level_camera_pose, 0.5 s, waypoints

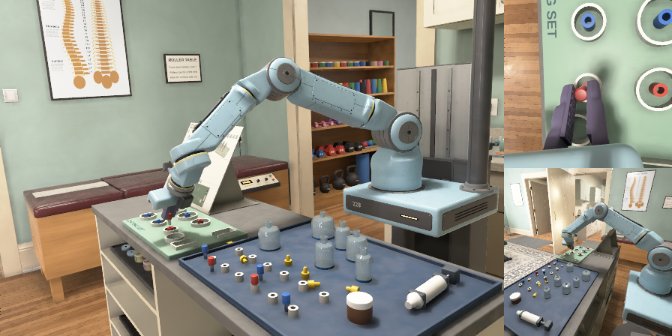R -235 305 1042, -41 82 40, 71 0 71, 13. Base. Camera 373, -1 18 98, 100 6 0
R441576511459582540571500571013 B500500500

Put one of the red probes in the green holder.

R441579511460582540571500570012
